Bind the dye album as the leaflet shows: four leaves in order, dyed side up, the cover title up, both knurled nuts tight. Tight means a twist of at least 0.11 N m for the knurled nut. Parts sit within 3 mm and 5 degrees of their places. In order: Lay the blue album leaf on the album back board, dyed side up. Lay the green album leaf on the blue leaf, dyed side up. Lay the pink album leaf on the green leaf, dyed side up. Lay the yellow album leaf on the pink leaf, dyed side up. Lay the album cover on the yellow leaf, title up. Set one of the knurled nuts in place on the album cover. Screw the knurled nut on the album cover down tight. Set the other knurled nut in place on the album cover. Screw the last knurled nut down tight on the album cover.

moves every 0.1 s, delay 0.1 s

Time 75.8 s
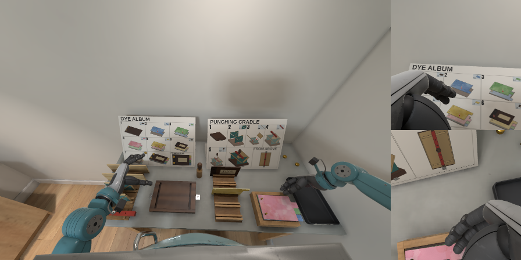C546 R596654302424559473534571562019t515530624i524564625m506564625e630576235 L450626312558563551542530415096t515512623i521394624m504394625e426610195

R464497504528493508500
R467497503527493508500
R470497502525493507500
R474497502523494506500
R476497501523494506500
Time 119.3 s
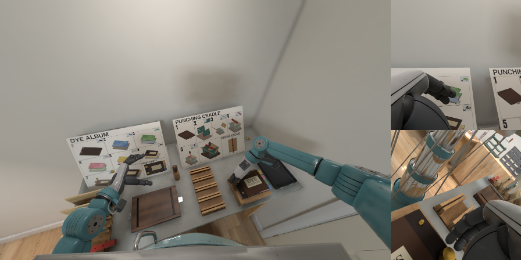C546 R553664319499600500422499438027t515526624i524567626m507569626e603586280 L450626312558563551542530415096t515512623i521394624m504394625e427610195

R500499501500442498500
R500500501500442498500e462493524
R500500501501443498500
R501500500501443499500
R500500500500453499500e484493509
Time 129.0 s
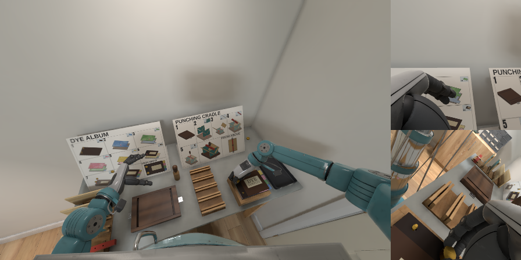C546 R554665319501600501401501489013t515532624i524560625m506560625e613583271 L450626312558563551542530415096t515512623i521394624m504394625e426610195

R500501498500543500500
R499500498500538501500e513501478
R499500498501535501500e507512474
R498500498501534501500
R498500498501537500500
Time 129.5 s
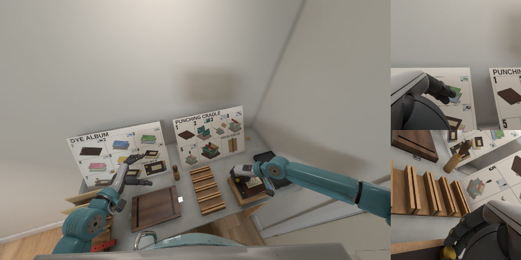C546 R554665319501600500416501554013t515532624i524560625m506560625e619583262 L450626312558563551542530415096t515512623i521394624m504394625e426610195

R498501499501540500500
R498501499501545500500
R498500499501551500500
R498500500501557499500
R498500500501559499500
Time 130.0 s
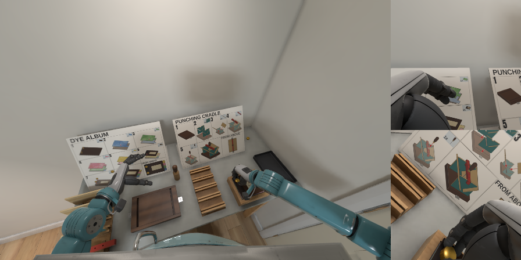C546 R553665318500600500488500599013t514532624i524560625m506560625e605604243 L450626312558563551542530415096t515512623i521394624m504394625e426610195

R498500500501559499500
R498500499501559499500t504511497
R498500499500552499500
R498500499500531499500
hold
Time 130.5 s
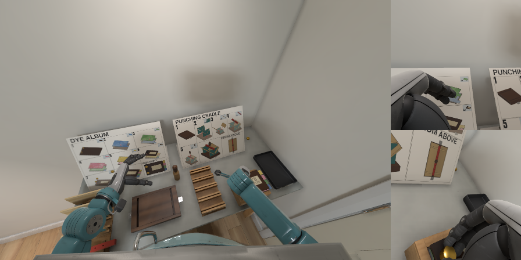C546 R554665318499600501577500564013t515532624i524561625m506560625e576618241 L450626312558563551542530415096t515512623i521394624m504394625e427610195

hold
Rt503510497
Rt501506499i499496499m500497499
Rt500501500i500499500m500499500
R499499500500498500500t500499500i500501500m500501500
R499500500500495500500t500498500i500501500m500501500e508498501
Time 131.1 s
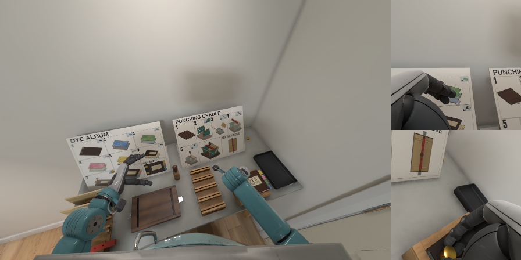C546 R553665318500600501579499561014t515532624i524562626m506561626e575618241 L450626312558563551542530415096t515512623i521394624m504394625e426610195

R499500500500489499500t500498500i500502500m500502500
R499500500500479499500t500497500i500502500m500502500
R500500500500468500500t500496500i500505499m500507499
R500500500499456500500m500506499
R501500500499447500500i499503500e562471503
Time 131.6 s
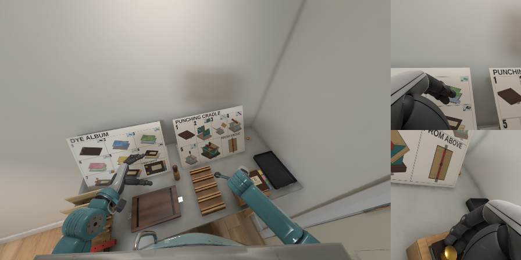C546 R553665318501600501557499582021t515529624i525565626m506565626e585616240 L450626312558563551542530415096t515512623i521394624m504394625e427610195

R501500500500443500500t500499500m500501500
R501500500500443501500t500499500m500499500
R500499500499444501500
R501499500499447500500
R502499501499454501500
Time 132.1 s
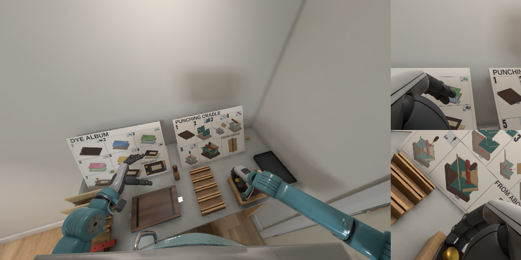C546 R553665318501600501460500592027t515526624i524568626m506568625e613597248 L450626312558563551542531415096t515512623i521394624m504394625e426610195

R503499502499461501500
R503499502500465500500
R502499502500466500500e498481529
R501500502499465500500
R500499502499465500500
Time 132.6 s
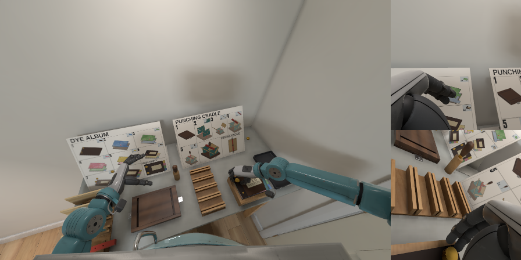C546 R554665318501600501407501536027t515526624i524568626m506568625e618581267 L450626312558563551542531415096t515512623i521394624m504394625e427610195

R499499500499459500500
R499499501500451500500
R499500501500445500500
R499500501499443500500
R499500501499442499500e457499537
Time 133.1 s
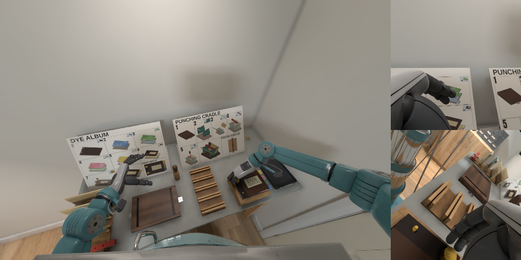C546 R553665319500600502407501463027t515526624i524568626m506568625e607584277 L450626312558563551542530415096t515512623i521394624m504394625e427610195

R499500500500442499500
R500499500500443498500
R500500500500443498500
R500500501500442498500e467491520
R500500501500443498500
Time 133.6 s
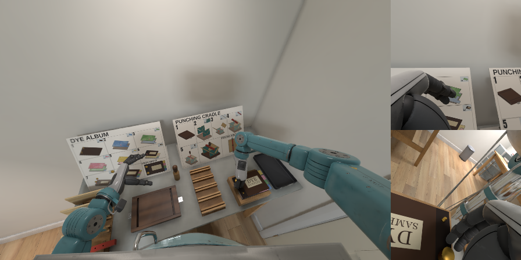C546 R553665318499600501487501401027t515526624i524568626m506568625e587584292 L450626312558563551542530415096t515512623i521394624m504394625e427610195

R500499501500457498500
R500500500500480499500
hold
hold
Ri500499500
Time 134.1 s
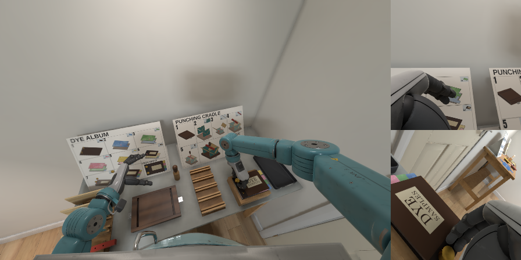C546 R553665319500600500545500411027t515526624i524568626m506568625e580581296 L450626312558563551542530415096t515512623i521394624m504394625e426610195

R500500501t500504500i500495500m500496500
Ri500495500
R500500501500501500500i500494500m500495500
R500500501500502500500t500503500i500494500m500495500
R500501500500503500500t500503500i500499499m500495500
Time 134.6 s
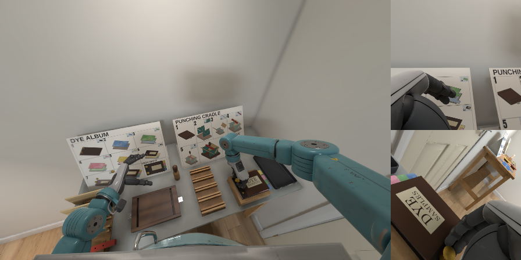C546 R553665319500600500544500410019t515530624i524563626m506564625e580581296 L450626312558563551542530415096t515512623i521394624m504394625e426610195

R500501500500505500500t500503500i500500499m500495500
R500500500500510500500t500501499i500496499m500500499
R500500500500518500500t500505498i499494499m500498498
R501500500500535500500t501507498i499493499
R501500501501550501500i499495499m500497499e523502490
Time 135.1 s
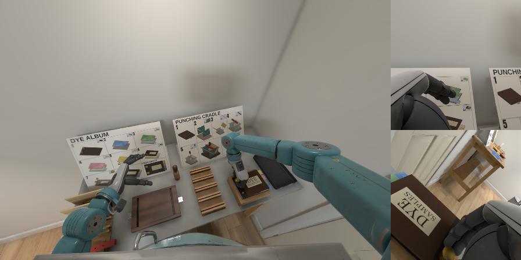C546 R553665319501600500523500403015t515531624i524561625m506561624e582582295 L450626312558563551542530415096t515512623i521394624m504394625e427610195

R501501500501557501500
R501500500500558501500t502508498i499495498
R501500500500559501500t502509498i499494498m500497499
R501501500500559500500t503510497i499494498m500496499e544500469
R501500499500559500500
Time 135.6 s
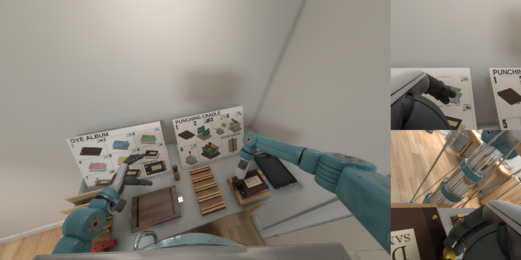C546 R553665319501600501435501424014t514532624i524560625m506560625e597584286 L450626312558563551542530415096t515512623i521394624m504394625e426610195

R501500499501557501500
R501500499501551501500e533492469
R501500499501546501500
R500501498501542501500
R499501498501538501500e513498480
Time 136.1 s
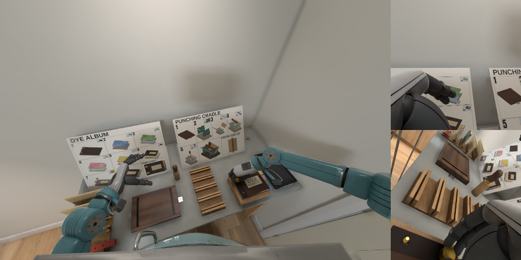C546 R554665319501600500402501521013t515532624i524561625m507560625e617580269 L450626312558563551542530415096t515512623i521394624m504394625e426610195

R498500497500535501500e507511474
R497500497500534501500e501524466
R498501498501537500500
R498501499501541500500e487535462
R498500499501544500500
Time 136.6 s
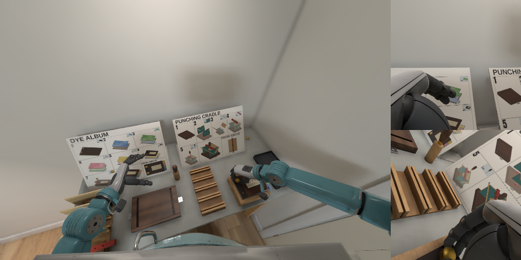C546 R553665319500600500431501572013t514532624i524560625m507560625e618588256 L450626312558563551542530415096t515512623i521394624m504394625e426610195

R498500499501550500500
R498500499501556500500
R498500499501559500500
R498500499501560499500e433538490
R498500500500560499500
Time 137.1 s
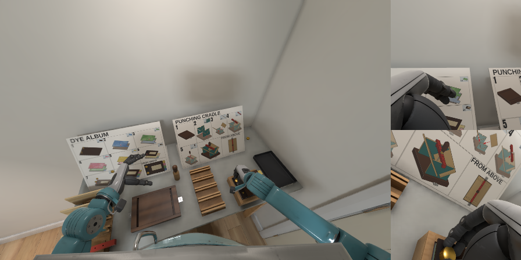C546 R554665319499600500529500596013t514532624i524560625m507560625e592613239 L450626312558563551542530415096t515512623i521394624m504394625e426610195

R498500500500554499500t504510497
R497499499500533499500
hold
hold
R498500500
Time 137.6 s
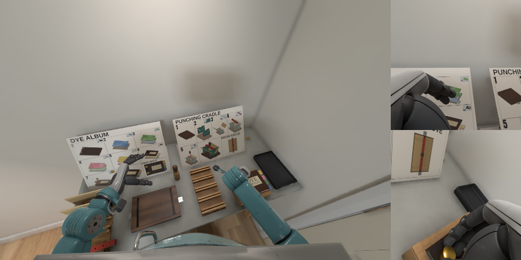C546 R553665318500600501579500561013t515532623i524561626m507560625e574618241 L450626312558563551542530415096t515512623i521394624m504394625e427610195

Rt502505499i499495499m500498499
Rt501501500i500499500m500499500
R498500500500498500500t500499500i500501500m500501500
R498500500500495500500t500499500m500501500
R499500500500489500500t500498500i500502500m500502500
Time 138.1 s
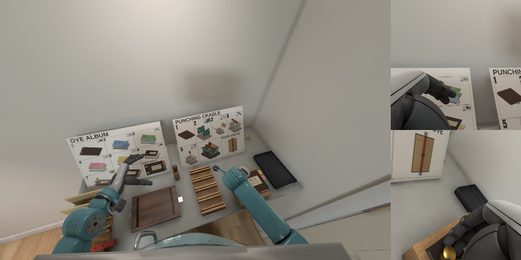C546 R553665318500600501578499563016t515531624i525562626m507562625e574618241 L450626312558563551542530415096t515512623i521394624m504394625e426610195

R499500500500480500500t500497500i500502500m500502500e525494496
R500500500500469500500t500496500i500504500m500504500
R501500500499457500500t500499500m500503499
R500500500499448500500e561473502
R500500500500443500500t500499500i500502499m500502500
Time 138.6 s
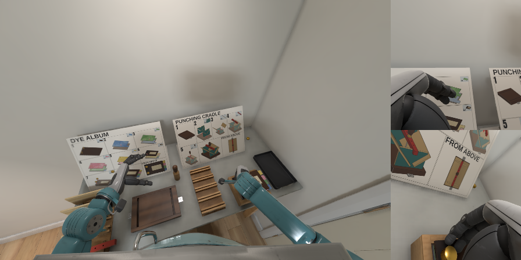C546 R553665318501600500534500594023t515528624i525566626m507566625e590614239 L450626312558563551542530415096t515512623i521394624m504394625e426610195

R501500500500443500500
R501499500499444501500
R501499500499446501500i499501500
R502499501500453501500
R503499502500461501500
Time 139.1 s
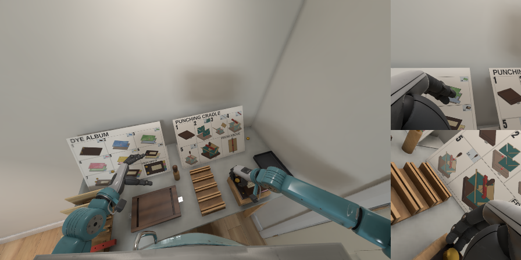C546 R553665318501600500438501578026t515527624i524568625m507568625e616593251 L450626312558563551542530415096t515512623i521394624m504394625e426610195

R502499502499464501500t500499501
R502499502499465500500
R501499502500465500500
R499499501500464501500
R499499501500458500500i500499500
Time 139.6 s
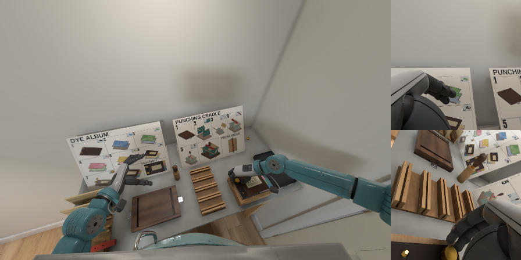C546 R554665318501600501401501517027t515526624i524568625m507568625e616583268 L450626312558563551542530415096t515512623i521394624m504394625e427610195

R499500501500450500500e473505532
R499500501499445500500
R499499502499443499500
R499499501500442499500
R499500500500442499500
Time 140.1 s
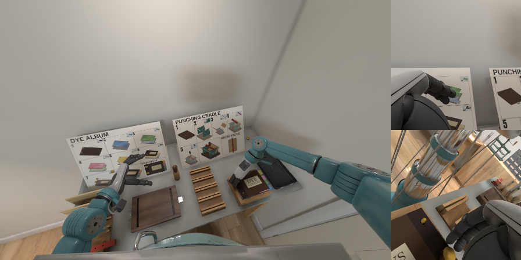C546 R553665319499600501431500427027t515526624i524567625m507568625e598585284 L450626312558563551542530415096t515512623i521394624m504394625e427610195

R499500500500443498500e459495528
R500500501500443498500
R500499501500443498500e469491519
R500500500500443498500
R500500501500457499500
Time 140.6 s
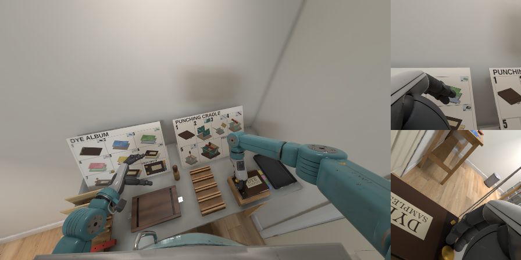C546 R553665319500600500518500402027t515526624i524567625m507568625e583583294 L450626312558563551542530415096t515512623i521394624m504394625e427610195

R500500500500480499500
hold
hold
R500500501500500500500t500501500i500501500
R500500501t500505500i500496500m500495500
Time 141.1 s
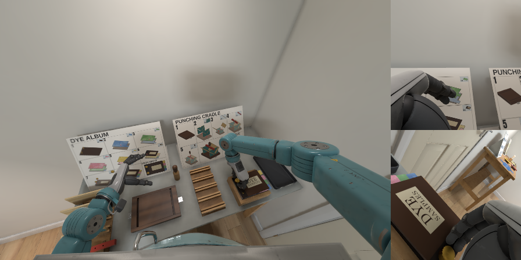C546 R553665319500600500545500411027t515526624i524567625m507568625e580582296 L450626312558563551542530415096t515512623i521394624m504394625e426610195

R501500501t500505500
R501500501500501500500t500505500m500495500
R501500500500502500500t500505500i500496500m500495500
R500500500500503500500t500505500i500496500m500499500
R500500500500505500500t500500499i500496500
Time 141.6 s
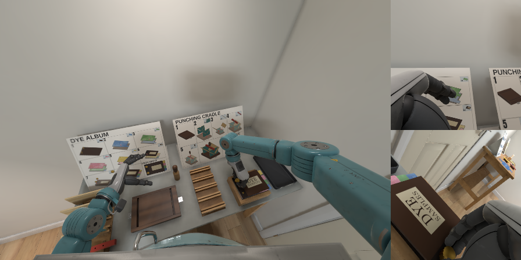C546 R553665319500600500543500410016t515532625i524563625m507562626e580582296 L450626312558563551542530415096t515512623i521394624m504394625e427610195

R500500500500511500500t500504499i500499500m500498499
R501500500500519500500t501508498i499498499m500495498
R500500500500534500500t501510498i499498499m500494498
R501500500500548500500i499497498e521502491
R501500500500555501500i499496498
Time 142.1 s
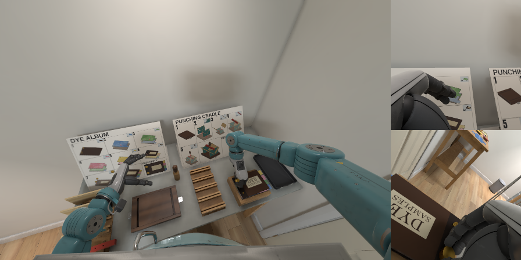C546 R553664319501600500495500400014t515533625i524562625m507561625e585583294 L450626312558563551542530415096t515512623i521394624m504394625e427610195

R501500499501557501500t502510497i499495499m499494498
R501500499500558500500t502511497e541502474
R500500499500557500500t502512496
R500501499500557501500
R500500499501557501500i499495498
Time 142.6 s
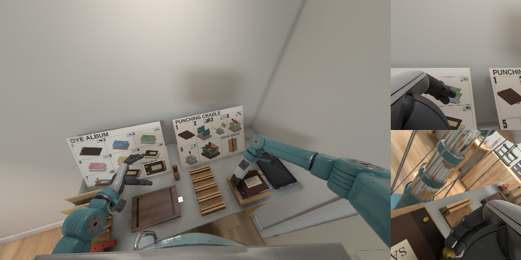C546 R554665319501600500416501446013t515533624i523562625m506561625e601584284 L450626312558563551542530415096t515512623i521394624m504394625e426610195

R500500499501553501500e534492468
R500500499501548501500
R500500499501543500500
R499500498500539501500e514497480
R498500498500535501500e508510475
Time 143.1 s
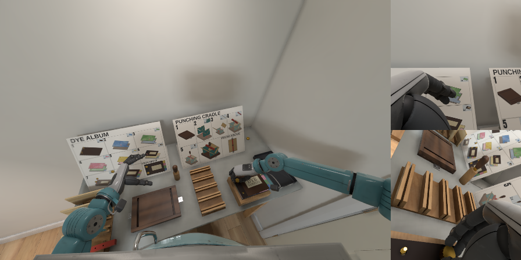C546 R554665319502600500406501533013t515533624i523562625m506561625e617581268 L450626312558563551542530415096t515512623i521394624m504394625e426610195

R498500498500535501500e501524466
R498500499501538500500
R498500499501541500500
R498500499501546500500
R498500500501553500500
